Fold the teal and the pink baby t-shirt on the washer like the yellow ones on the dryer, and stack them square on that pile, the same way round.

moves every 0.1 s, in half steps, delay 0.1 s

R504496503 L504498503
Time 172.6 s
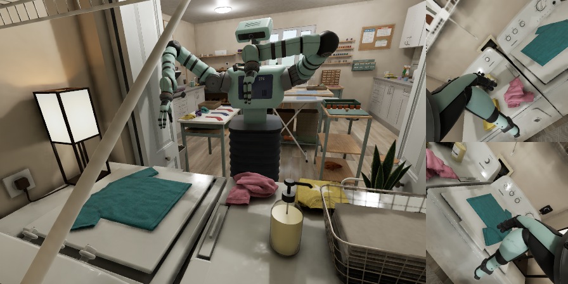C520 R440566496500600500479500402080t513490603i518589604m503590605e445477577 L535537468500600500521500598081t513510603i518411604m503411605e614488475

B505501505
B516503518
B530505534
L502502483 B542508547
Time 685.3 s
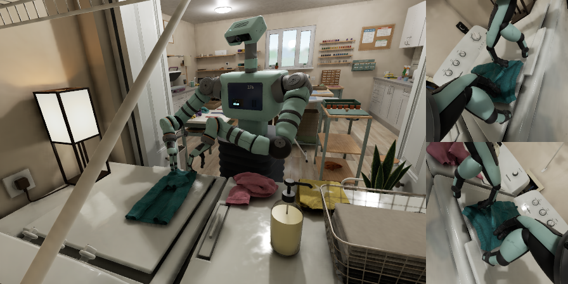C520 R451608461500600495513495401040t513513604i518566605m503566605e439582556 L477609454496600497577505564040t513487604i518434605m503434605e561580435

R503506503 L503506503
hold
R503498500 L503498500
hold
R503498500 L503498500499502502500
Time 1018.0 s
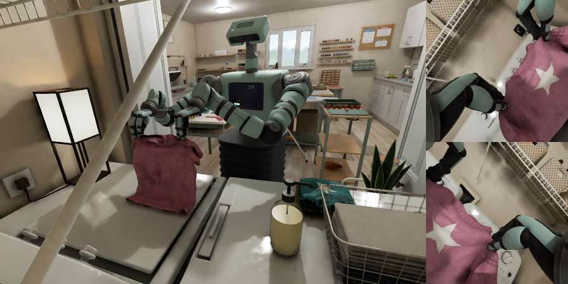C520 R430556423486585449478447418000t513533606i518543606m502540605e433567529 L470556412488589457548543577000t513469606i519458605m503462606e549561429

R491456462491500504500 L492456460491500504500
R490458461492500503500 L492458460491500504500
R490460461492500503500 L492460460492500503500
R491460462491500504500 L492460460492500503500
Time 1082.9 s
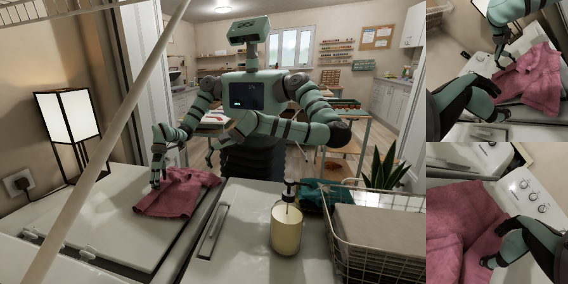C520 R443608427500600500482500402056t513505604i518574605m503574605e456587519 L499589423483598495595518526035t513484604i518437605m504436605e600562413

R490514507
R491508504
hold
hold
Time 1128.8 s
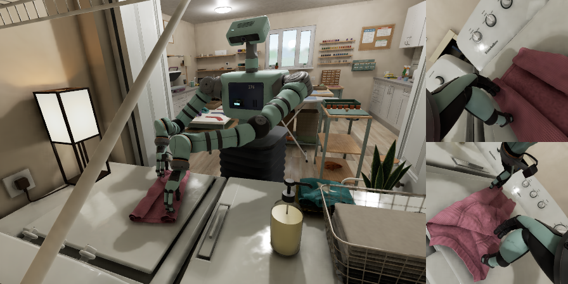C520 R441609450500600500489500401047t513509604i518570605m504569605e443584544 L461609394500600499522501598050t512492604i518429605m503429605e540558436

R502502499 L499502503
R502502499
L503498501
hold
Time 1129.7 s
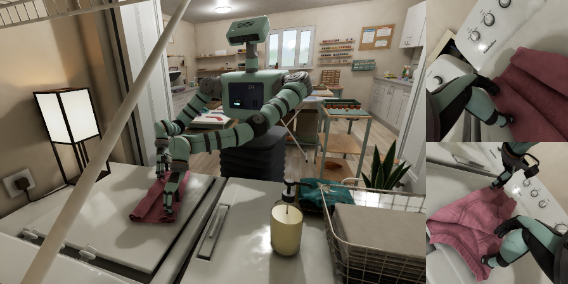C520 R440610450500600500489500401050t513508604i518571605m503571605e443585545 L461611394500600499522501598054t512494604i518427605m503427605e538558438

R503502501 L503506501
R503504501 L503506501
R503504501i500501500 L504506502
Lt501501500m500499500
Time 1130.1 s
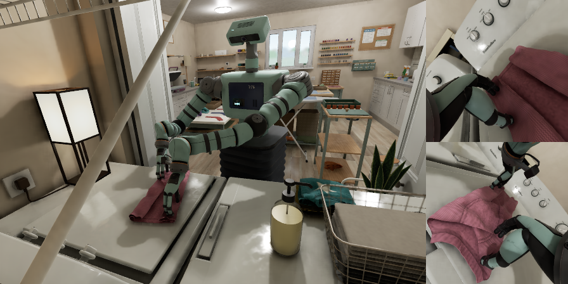C520 R441611450500600499489499401052t513507604i518571605m503572605e444585545 L460612394500600498522502598055t512494604i518427605m503427605e537557438

R502504499
L504508499t501502500m501499500
Ri500501500
R500504500
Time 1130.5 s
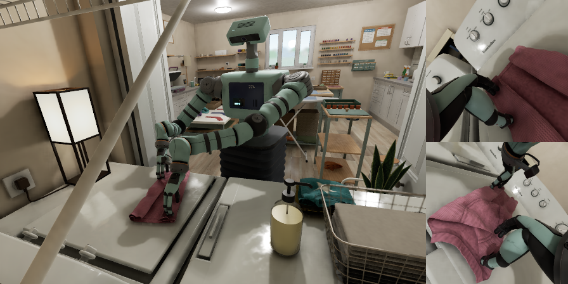C520 R441612450500600499489499401052t513507604i518572605m503572605e444585545 L461612394500600499522501598055t512494604i518426605m504427605e537557438

L503506501t501503501m500499501
R502504499
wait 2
Lt501505499
Rm500500501 Lt501498500i500503500m500502500
Ri500502500 Lt501493500i500507500m500504500
Lt501491500i500508500m500505500
hold
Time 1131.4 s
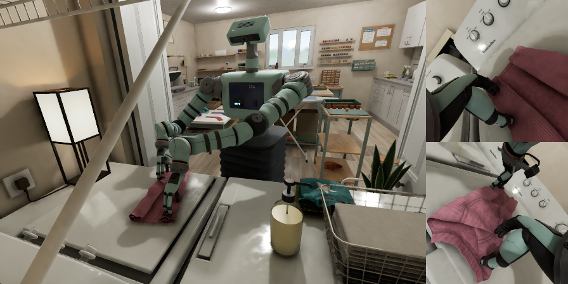C520 R441612450500600499489499401052t513507604i518572605m503572605e444586545 L461612394500600499522501598053t512494605i518429605m504428605e537557439

Lt501492500i500505500m500504500
Li500504500m500504500
Rm500501500
Rt500500501i500501501 Lt500496500m500503500
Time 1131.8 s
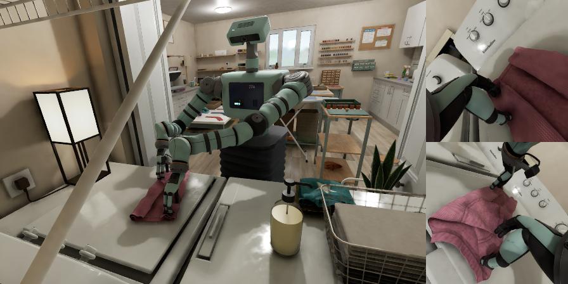C520 R441612450500600499489499401053t513507604i518572605m503572606e444586545 L460612394500600499522501598043t512489605i518435605m504433605e537557439

hold
Lt500497500
hold
Rt500504500i500499500m500498500 Li500501500m500501500
Rt501512499i500493499m500495499
Rt501520497i500488499m500492499
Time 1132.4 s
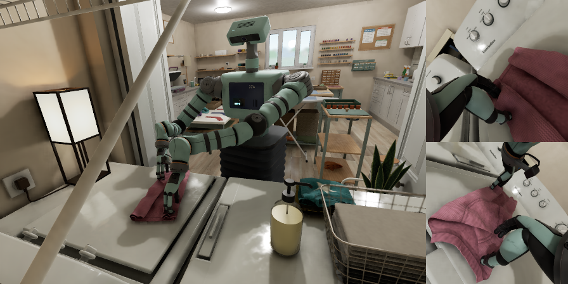C520 R441612450500600499489499401050t513508605i518571606m503571605e444585545 L460612394500600499522501598040t512489605i518436605m504436605e537557439

Rt501519496i500486498m500491498 Lt500498500
R501506502t501511497m500491499
Rt500503499i500492499m500493500
Rt499497501i500496500
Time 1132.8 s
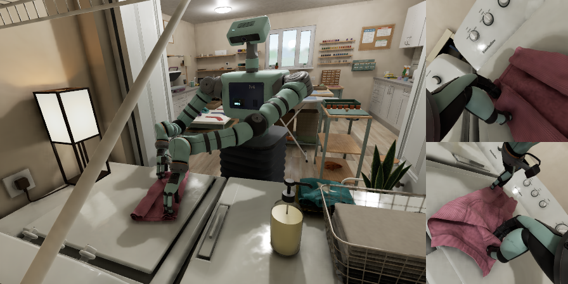C520 R441612450500600499489499401021t514527602i518561604m503561604e444586545 L460612394500600499522501598040t512489605i518437605m504436605e537557439

Rt499496502m500498501
R501504502t500496502m500498501
Rt500497501i500498501
hold
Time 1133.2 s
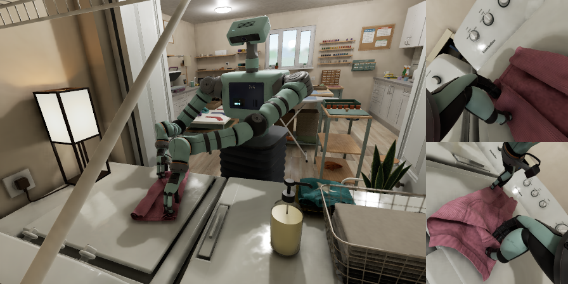C520 R441612450500600499489499401024t513522604i518560605m504558605e444586545 L460612394500600499522501598040t512489605i518437605m504436605e537557439

L502498499500500500500
Rm500498500 L503492501
L506488501498498501500
Rt500499500 L506480505
L506472508m500501500
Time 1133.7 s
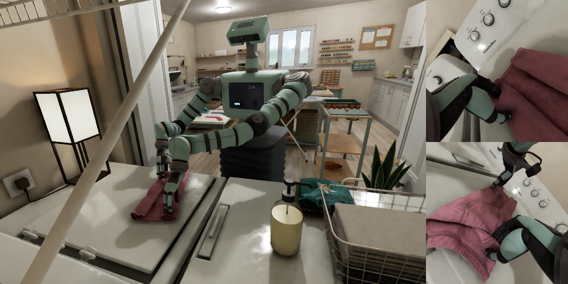C520 R440612450500600499489499401024t513521604i518559605m504557605e444586545 L461611394500600499521501598038t513488605i518437605m504436605e538558438

L505472511t500501500i500497500m500497500
L505478514t500506500i500491500m500491500
L505488518500502500500t500508500i500490500m500490500
L505492525
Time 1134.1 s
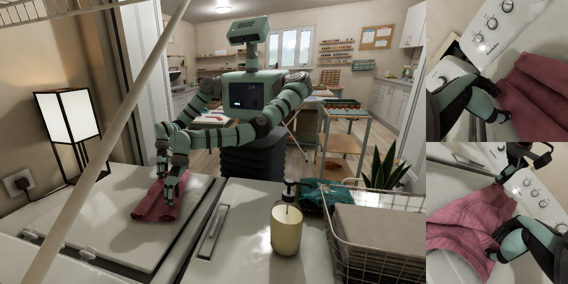C520 R441612450500600499489499401024t513521604i518559605m504556605e444585545 L461606396499600498521502598043t512489605i518434605m504433605e540559436

L506494533500502500500
L506494540
L507494546500502500500
L507494549
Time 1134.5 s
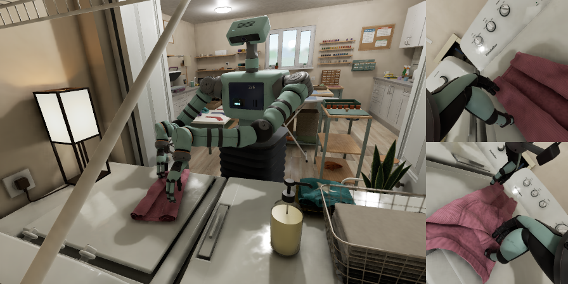C520 R441612450500600499489499401024t513521604i518559605m504556605e444585545 L462605403499600498523502597056t512495605i518427605m504427605e543563436

L507496549502504499500
L506498544
L506498537500502500500e502510506
L505498528
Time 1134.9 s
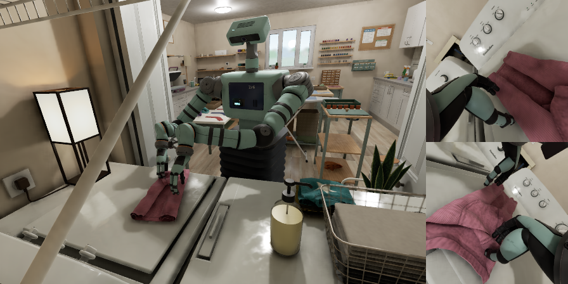C520 R441612450500600499489499401024t513521604i518559605m504556605e444585545 L463604413499600498525502597056t512495605i518427605m504427605e544569439

L505504521
L503510515
L502518510500502500500
L501524509
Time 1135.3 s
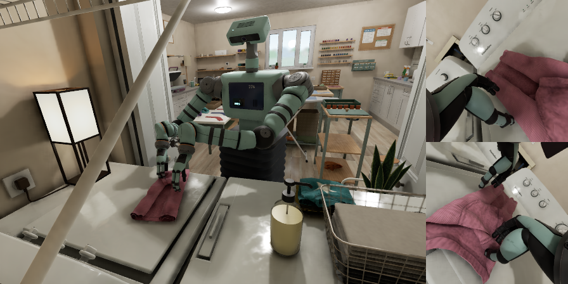C520 R441612450500600499489499401024t513521604i518559605m504556605e444585545 L464605418499600498525502597056t512495605i518427605m504427605e545571440

L502526506
L502522506
L502510503
hold
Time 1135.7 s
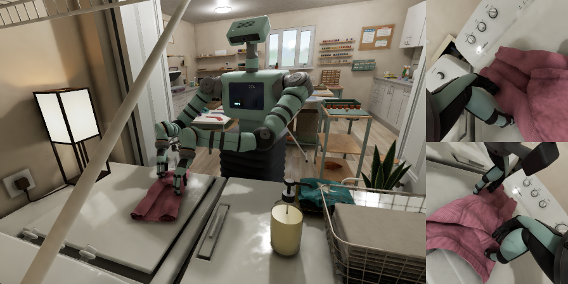C520 R441612450500600499489499401024t513521604i518559605m504556605e444585545 L464611420499600498526502597056t512495605i518427605m504427605e546572441

hold
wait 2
L499500498
hold
hold
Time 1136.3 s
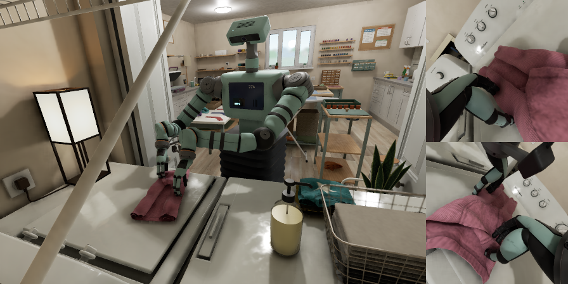C520 R441612450500600499489499401024t513521604i518559605m504556605e444585545 L464612420499600498526502597056t512495605i518427605m504427605e546572441

Lm500499501
hold
L503500501t500503500i500497500m500496501
L503502501i500496500m500496500
Li500496500m500495500
L502504499
hold
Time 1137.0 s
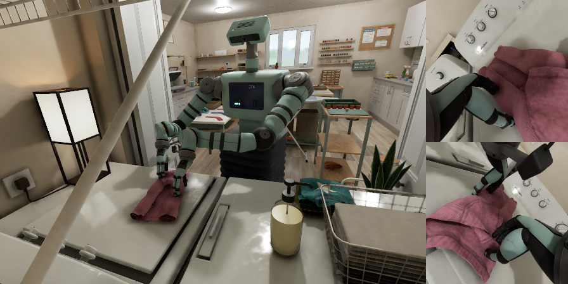C520 R441612450500600499489499401024t513521604i518559605m504556605e444585545 L464612420499600498526502596061t512497605i518424605m504424606e546572441

L502504499t501498500i500502500m500501500
Lt501492500i500506500m500504500
L502504499502500499500t501486500i500510500m500506500
hold
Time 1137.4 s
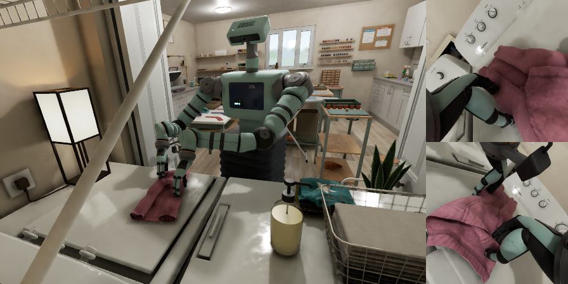C520 R441612450500600499489499401024t513521604i518559605m504556605e444585545 L464612419499600497526503596056t513493605i518425605m504425605e546572441

L501506502t500494499i500508500m500505500
Lt500498499i500507500m500506500
Lm500506500
Lt500501500
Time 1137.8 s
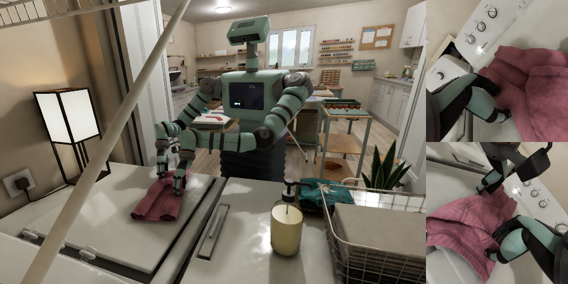C520 R441612450500600499489499401024t513520604i518559605m504556605e444585545 L464612419499600497526503596041t513485604i518431605m504431605e545572442

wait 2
Lt500501500
L502504503i500503500
R501500502502498499500t500497500i500502500m500503500 L504500502t500502500i500501500m500500501
R501494502t500493500i500506500m500508500 L503494501t500505500i500498500m500497501
R501488502502496499500t500491500i500509500m500511500 L503486501t500506500i500496500m500495500
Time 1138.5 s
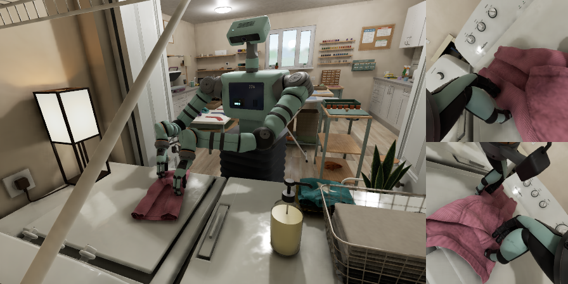C520 R440611450501600499489499401027t513519604i518560605m504558605e444585545 L464612419499600497526503596041t513487604i518433605m504434605e545572441

R501480502501496497500t500492500i500509500m500510500 L503480501
R501476502501496497500 L503478501m500497500
R501476502501494497500i500502500m500502500 L506476501t500501500m500499500
R500476500502494496500 L506474501
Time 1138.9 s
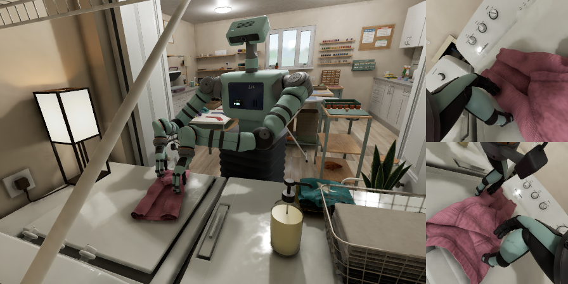C520 R440608450503600499493500400045t513511604i518569605m503568605e442583545 L463608419499600498526502596051t513492604i518429605m504429605e545572441

R498478501502494496500 L506476501
R497480502498494497500 L506476505500506500500
R495480503495492496500 L510478510500514500500
R493480507495492496500 L516476523498518501500
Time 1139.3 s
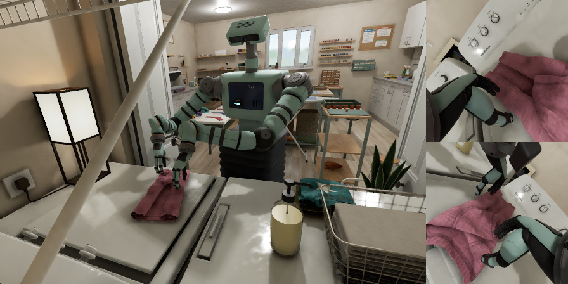C520 R439604451505600499497499400046t513510604i518569605m503568605e440581544 L464604420499600498529502596051t513492604i518429605m504429605e546572441

R490480510495492496500 L521476534498520501500
R486482512495490496500 L521478541498520501500e520516494
R485486513497490495500 L522482546500520500500e519514496
R485490510495492496500 L521486544500520500500
